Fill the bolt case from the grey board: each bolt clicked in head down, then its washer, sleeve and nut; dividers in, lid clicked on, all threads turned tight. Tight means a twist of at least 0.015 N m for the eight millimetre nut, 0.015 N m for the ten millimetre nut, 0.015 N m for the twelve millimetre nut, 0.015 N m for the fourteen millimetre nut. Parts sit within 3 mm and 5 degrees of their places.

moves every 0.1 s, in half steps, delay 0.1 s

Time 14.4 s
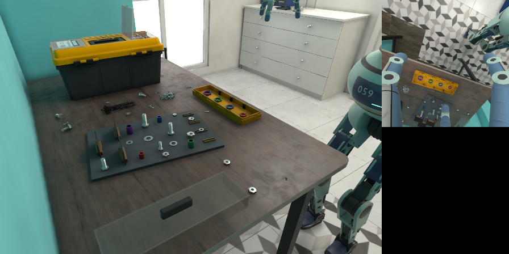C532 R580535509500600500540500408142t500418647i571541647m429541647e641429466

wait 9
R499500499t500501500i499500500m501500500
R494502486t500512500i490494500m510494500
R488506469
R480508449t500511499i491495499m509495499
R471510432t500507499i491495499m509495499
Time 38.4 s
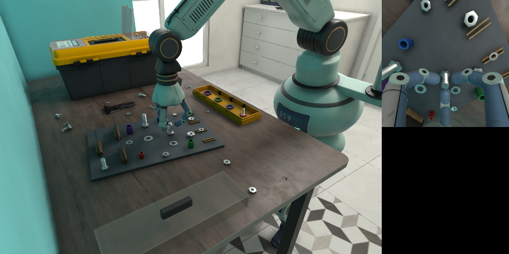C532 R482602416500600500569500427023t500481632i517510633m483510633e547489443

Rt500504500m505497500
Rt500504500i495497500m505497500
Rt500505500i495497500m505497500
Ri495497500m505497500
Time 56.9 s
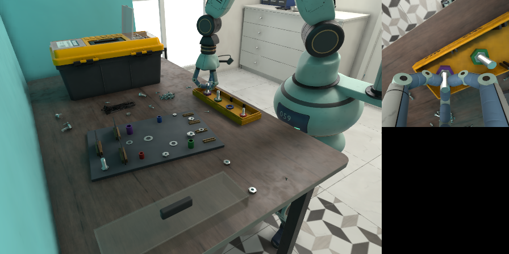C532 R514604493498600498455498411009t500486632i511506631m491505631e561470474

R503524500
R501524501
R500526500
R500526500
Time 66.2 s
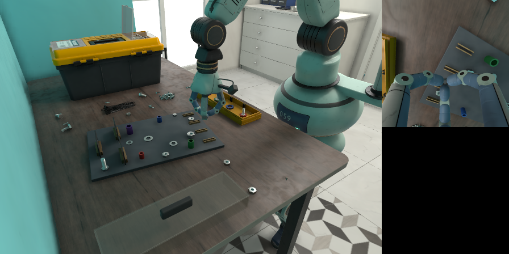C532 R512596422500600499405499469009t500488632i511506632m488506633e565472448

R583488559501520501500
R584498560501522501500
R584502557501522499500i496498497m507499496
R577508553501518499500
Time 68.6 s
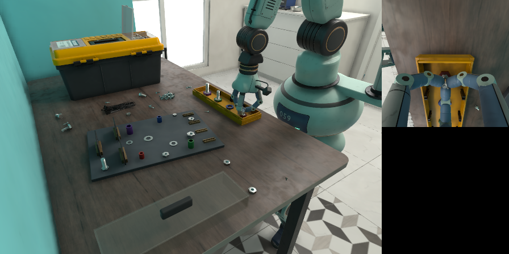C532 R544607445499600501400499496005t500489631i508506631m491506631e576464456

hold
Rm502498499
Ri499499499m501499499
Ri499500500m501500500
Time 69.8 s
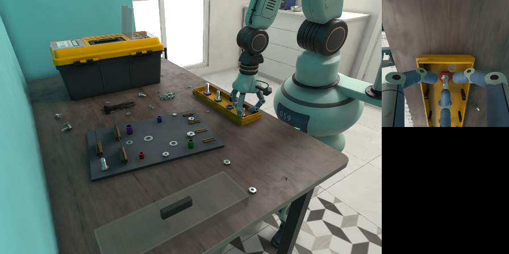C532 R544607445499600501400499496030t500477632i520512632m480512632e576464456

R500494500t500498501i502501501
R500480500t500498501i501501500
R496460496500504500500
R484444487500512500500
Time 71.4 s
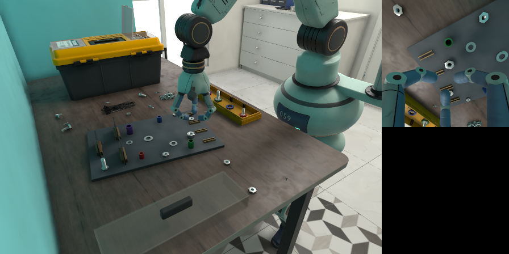C532 R496593411500600501420500561032t500476633i521512633m479512632e558479443

R440518455499524501500
R454528466499520501500
R470530479499516501500
R484528487499510501500
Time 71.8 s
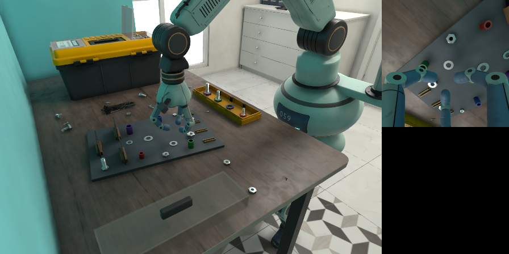C532 R486598404500600500430500572032t500476633i521512633m479512632e551487439

R496518496499506501500
R499508499
hold
hold
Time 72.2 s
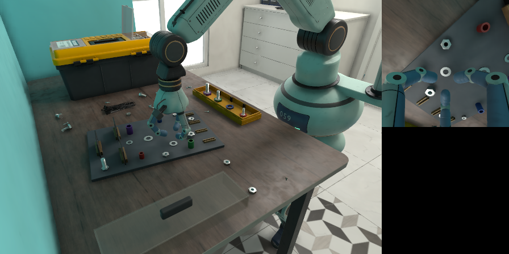C532 R485601402500600500433500574032t500476633i521512633m479512632e548491438

R500514500
R499528501
R499534501
R500534500
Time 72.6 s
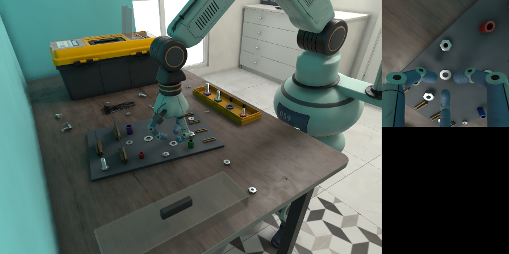C532 R484606403500600500433500574032t500476633i521512633m479512632e547493437

R500528500
R500520500
hold
hold
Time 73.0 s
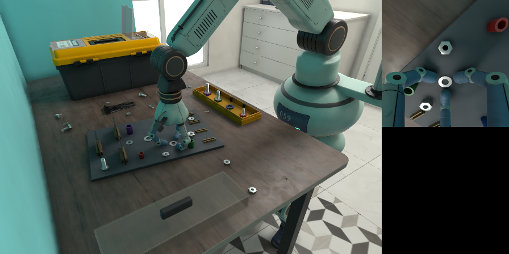C532 R484610403499600499433500574032t500476633i521512632m479512632e546495436

R500504500501500499500t500504500i496497500m504498500
hold
Rt500504500m504498500
R501502501t500504500i496497500m504498500
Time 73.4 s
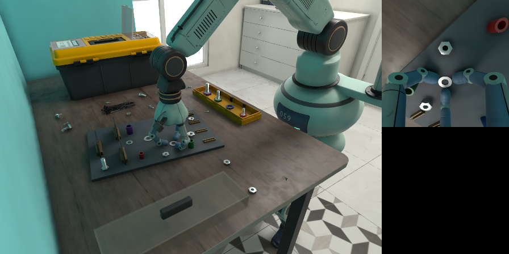C532 R484610402500600500433500574025t500480632i518510632m482510632e545495436

Ri496497500m504498500
Rt500503500i496498500m504497500
Rt500504500i496498500m504497500
Rt500504500i500500501m499500500
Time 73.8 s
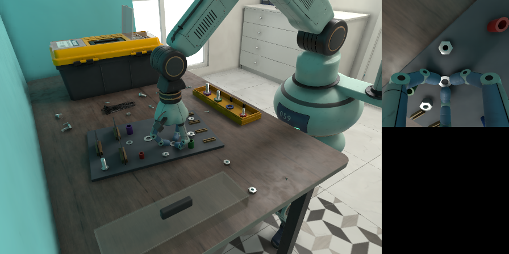C532 R484610403500600500433500574018t500483633i514508633m486508633e546495436

Rt500501499i498499498m502499498
Rt500502497i495497496m505497496
hold
Ri495497497
R500500500t500502499m505498498
hold
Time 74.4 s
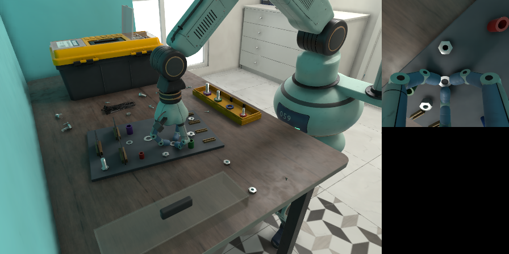C532 R484610403500600500433500574018t500482632i515508632m486508632e545495436

hold
R500488500
R500472500
R501450501
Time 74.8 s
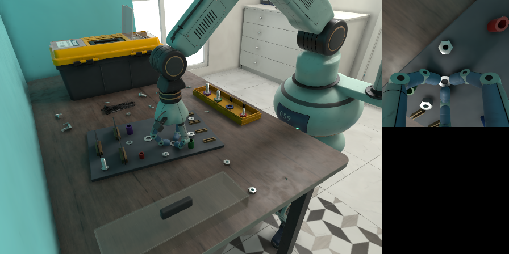C532 R485608403500600500433500574018t500482632i515508632m486508633e546494437

R504434507
R519436535
R536452566
R545470586
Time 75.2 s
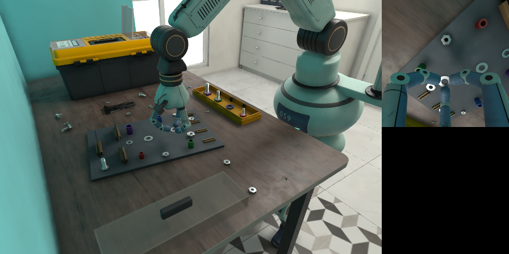C532 R486597406500600500433500574018t500482632i515508632m486508633e551487440

R549486593
R550496591
R550500591
R550500594
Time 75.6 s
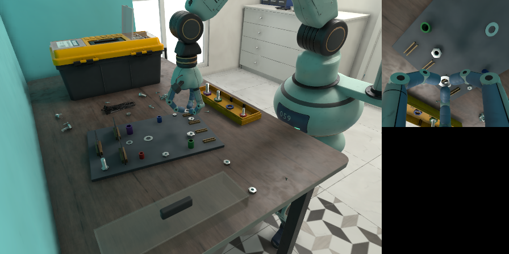C532 R498593427500600500433500574018t500482632i514508632m486508633e562473452

R550500594
R550500594
R550500594501500501500
R550500591
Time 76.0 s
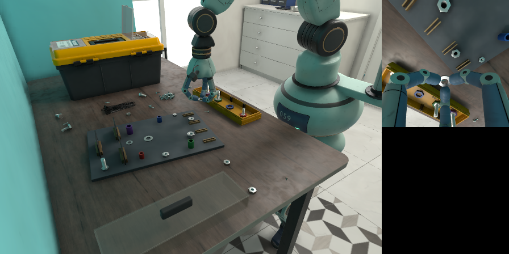C532 R508593446500600499433500574018t500482632i514508632m486508633e568468458

R550500591
R546502584
R543508579
R535514565
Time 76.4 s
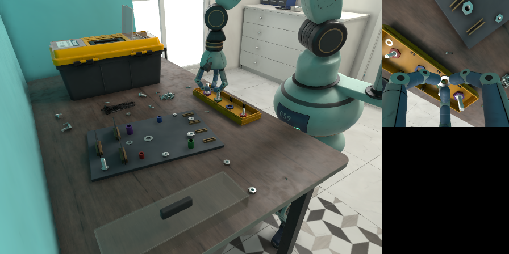C532 R520593467498600499433499574018t500482632i514508632m486508633e576463465

R527518549m506499496
R516520530
R507520515
R503512506
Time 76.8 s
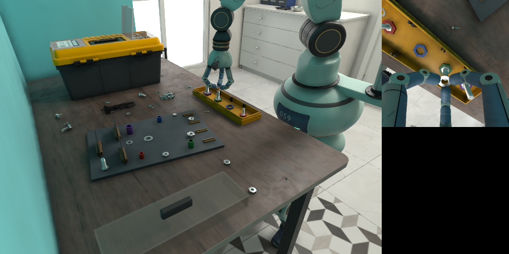C532 R525597476499600500433499574018t500482632i514508632m486509632e574463467

R501504501
hold
hold
R497504500500500497500
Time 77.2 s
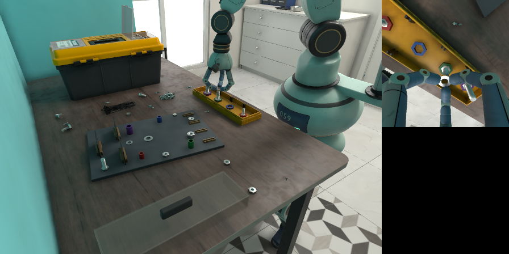C532 R525598477499600500433499574018t500482632i514508632m486509632e573463467

R496508501i495499497m505497497
R496508501
R499506501
R500506500
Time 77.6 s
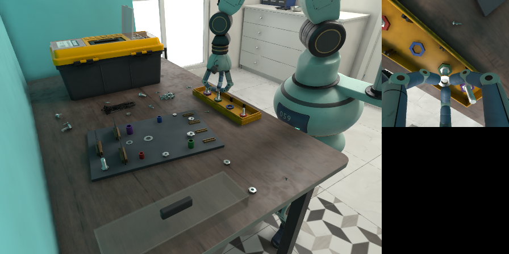C532 R525600477500600500433500574018t500482632i514508632m486508632e571464467

R500508500
R500516500
R500524500
R500530500
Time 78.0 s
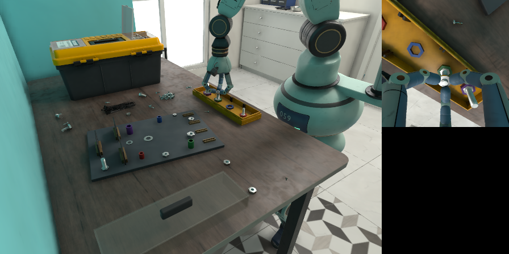C532 R525603477500600500433500574018t500482632i514508632m486508632e569465467

R500528500
R500516500
hold
hold
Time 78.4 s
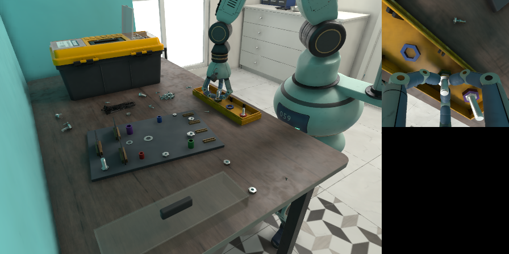C532 R525607477500600500433500574018t500482632i514508632m486508632e565468467

Rt500501499i498499499m503499498
Rt500499500i499500500m500499500
Rt500498500i502501500m498501500
Rt500496500i504502500m496502500
Rt500493500i509505500m492505500
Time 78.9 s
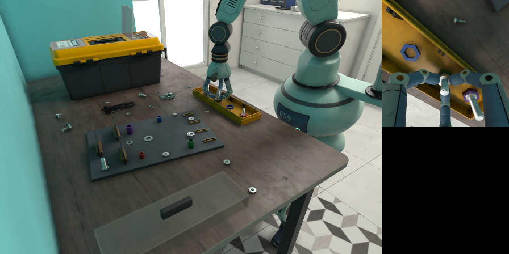C532 R525607477500600500433500574018t500481632i514508632m486508632e565468467

Rt500494500i510506501
Ri510506501
hold
Ri505503501
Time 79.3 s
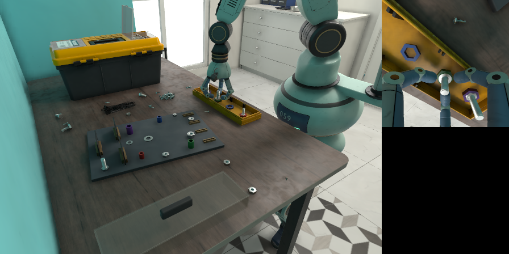C532 R525607477500600500433500574034t500475632i522513632m479512632e565468467

hold
R500492500i503501502
R500476500i502501502
R493456493i499499501
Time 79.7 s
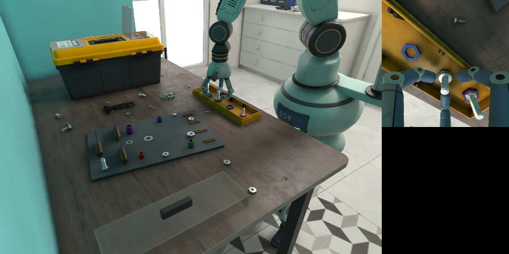C532 R525606477500600500433500574039t500474632i526515633m478513632e567467467

R483440480499502499500i497498499
R466444461499504499500i497498499
R446464438500506500500
R433482423500506500500
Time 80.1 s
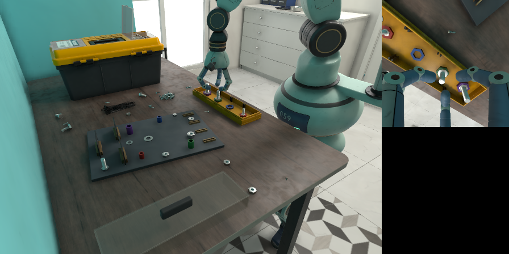C532 R521595473500600500434500575037t500474632i524514633m478513632e573464466

R429494419500506500500i499500500
R429500419500506500500
R429502419499504501500
R429500419499504501500
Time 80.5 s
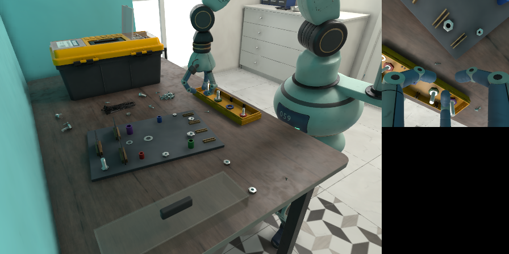C532 R504593454501600501438500579036t500474632i523513632m478513632e564470459

R429500419499506501500
R429500419499506501500
R429502421499506501500
R427502420499506501500
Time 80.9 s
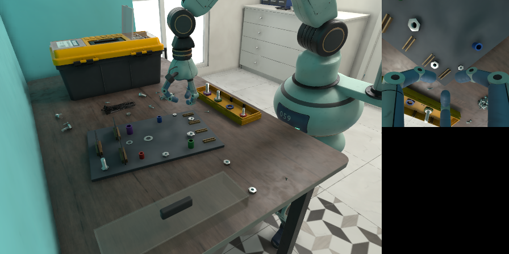C532 R490593438500600500441500581036t500474632i523513632m478513632e556476454

R430502420499506501500
R431504421499504501500
R437510427499504501500
R447518440499504501500
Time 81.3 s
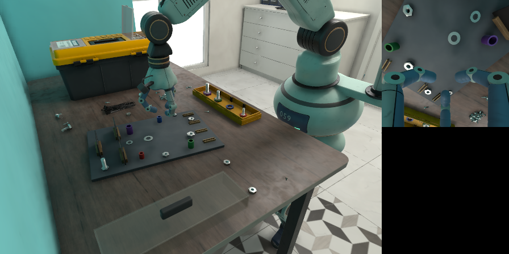C532 R473593419501600500445500583036t500474632i523513632m478513632e544492444

R457524452499504501500
R471528469
R484528485499502501500
R494520494
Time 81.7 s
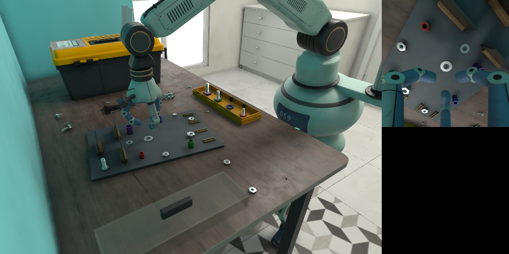C532 R465598410500600500446500584036t500474632i523513632m478513632e539501441

hold
hold
hold
R501514501
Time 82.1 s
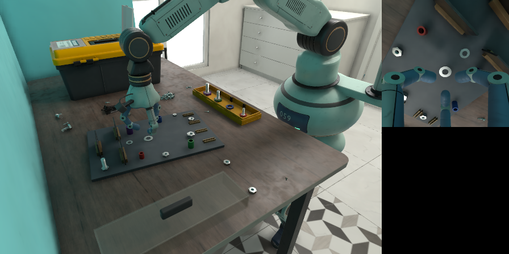C532 R464600409500600500447500585036t500474632i523513632m478513632e538503440

R501528501
R501538501
R500538500
R500530500
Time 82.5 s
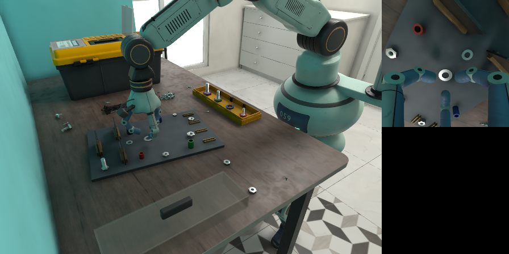C532 R465605410500600500447500585036t500474632i523513632m478513632e537505440

R500520500
hold
hold
Rt500504500i496498500m504498500
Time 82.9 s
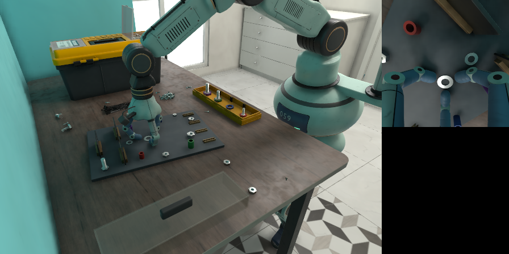C532 R465610410500600500447500585036t500474632i523513632m478513632e536507439

hold
Rt500504500
Rt500503500i496498500m504498500
Ri496498501m504498501
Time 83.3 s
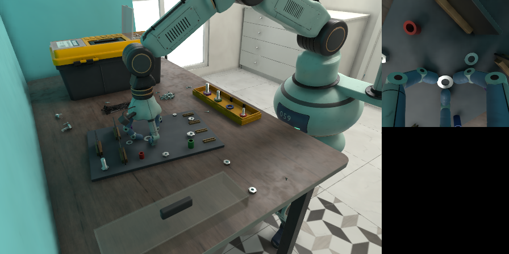C532 R465610410500600500447500585028t500478632i519512632m481511632e536507439

R500502500t500503500i496498500
Rt500503500i496497500m504497500
Rt500504500i496497500m504497500
Rt500499500i500499500m502499500
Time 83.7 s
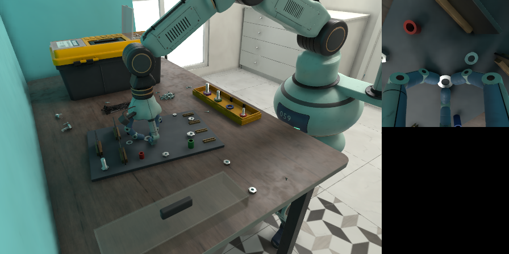C532 R465610410500600500447500585022t500481633i516510633m484509633e536507439

Rt500501499i497498498m503498498
Rt500503497i495497496m505497496
R501502499t500503498
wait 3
R500488500
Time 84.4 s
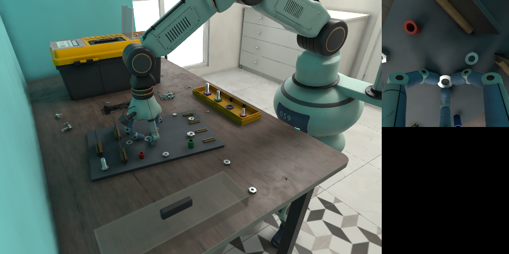C532 R465610410500600500447500585022t500481632i516509632m484509632e536507439

R500472500
R500450503
R503436508
R520436534
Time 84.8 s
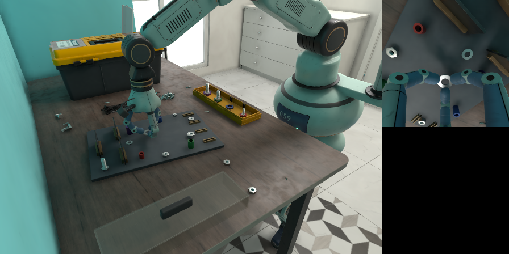C532 R465602410500600499447500585021t500481632i516509632m484509632e537504440

R539450563
R550470583
R555486590
R553496591
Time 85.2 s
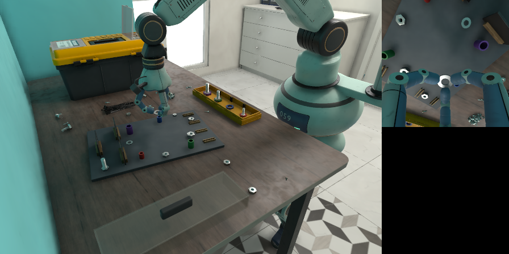C532 R474593424499600499447500585021t500481632i516509632m484509632e545489447

R553500591
R555500590
R555498590
R555500590
